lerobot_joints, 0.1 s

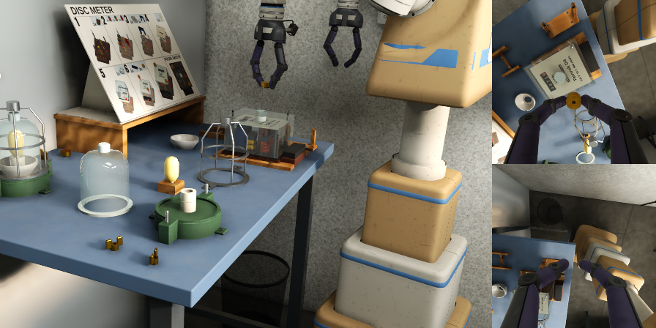R joints 125 24 -108 127 -69 23 -3, 302 -177 231, 0 0 -100, -96 -27 0, 15, tips 0 -16 146, 0 15 147. L joints 116 14 -109 107 -71 20 167, 360 138 201, 0 0 -100, -97 25 0, 19, tips 0 18 146, 0 -18 146. Torso joints 564. Base. Camera -299 1265 413, 50 -81 -31, -84 -54 5
{"right_j1.pos": 124.9, "right_j2.pos": 24.0, "right_j3.pos": -107.7, "right_j4.pos": 126.7, "right_j5.pos": -68.8, "right_j6.pos": 22.9, "right_j7.pos": -3.4, "right_grip.pos": 12, "right_thumb_x.pos": 0.0, "right_thumb_y.pos": -16.0, "right_thumb_z.pos": 145.9, "right_index_x.pos": 0.0, "right_index_y.pos": 15.5, "right_index_z.pos": 146.7, "left_j1.pos": 116.4, "left_j2.pos": 14.2, "left_j3.pos": -109.3, "left_j4.pos": 106.6, "left_j5.pos": -71.0, "left_j6.pos": 20.2, "left_j7.pos": 167.3, "left_grip.pos": 15, "left_thumb_x.pos": 0.0, "left_thumb_y.pos": 17.9, "left_thumb_z.pos": 145.5, "left_index_x.pos": 0.0, "left_index_y.pos": -17.7, "left_index_z.pos": 145.8, "t1.pos": 564.4, "forward.pos": 0.0, "left.pos": 0.0, "turn_left.pos": 0.0}

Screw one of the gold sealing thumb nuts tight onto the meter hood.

{"right_j1.pos": 124.9, "right_j2.pos": 24.0, "right_j3.pos": -107.7, "right_j4.pos": 126.7, "right_j5.pos": -68.7, "right_j6.pos": 22.8, "right_j7.pos": -3.4, "right_grip.pos": 12, "right_thumb_x.pos": 0.0, "right_thumb_y.pos": -16.8, "right_thumb_z.pos": 145.9, "right_index_x.pos": 0.0, "right_index_y.pos": 15.3, "right_index_z.pos": 146.7, "left_j1.pos": 115.1, "left_j2.pos": 3.8, "left_j3.pos": -107.3, "left_j4.pos": 101.7, "left_j5.pos": -69.9, "left_j6.pos": 20.6, "left_j7.pos": 164.6, "left_grip.pos": 3, "left_thumb_x.pos": 0.0, "left_thumb_y.pos": 8.8, "left_thumb_z.pos": 142.2, "left_index_x.pos": 0.0, "left_index_y.pos": -4.1, "left_index_z.pos": 141.0, "t1.pos": 564.6, "forward.pos": 0.2, "left.pos": -0.2, "turn_left.pos": 0.0}
